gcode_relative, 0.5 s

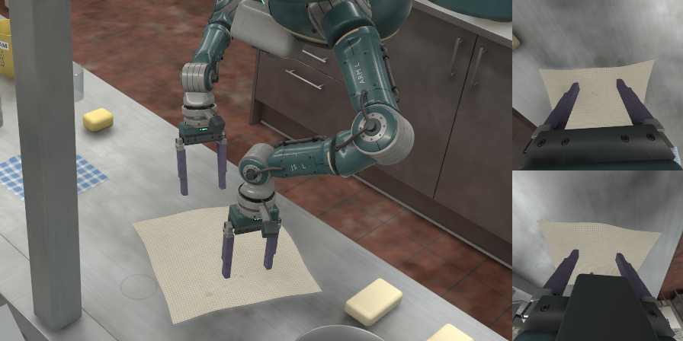R 227 97 85, -12 27 -95, -93 -38 0, 72. L 135 339 84, 0 0 -100, 93 38 0, 72. Camera 226 1473 1077, -6 -82 -56, -100 1 9

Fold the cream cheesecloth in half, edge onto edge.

T1 G91 G1 X-1.1 Y0.6 Z-26.1 A0.5 B0.3 C-0.9 S72.0
T2 G91 G1 X-2.7 Y-0.7 Z-26.0 A0.0 B0.1 C-0.9 S72.0
